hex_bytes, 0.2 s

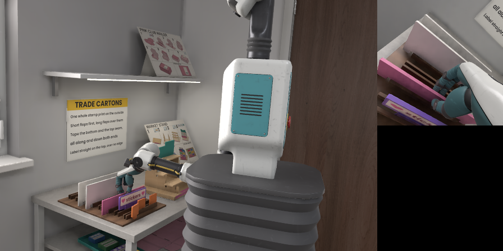R -237 513 1390, -1 100 1, -84 -1 54, 10, tips 15 34 125, 23 59 125, 6 59 126, -10 40 66, -22 39 60. Base. Camera 575, 1 15 99, 100 -6 0

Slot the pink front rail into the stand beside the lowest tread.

800800800800800800FC480081D8018017E28018007DA7F5800800800800800800800800800
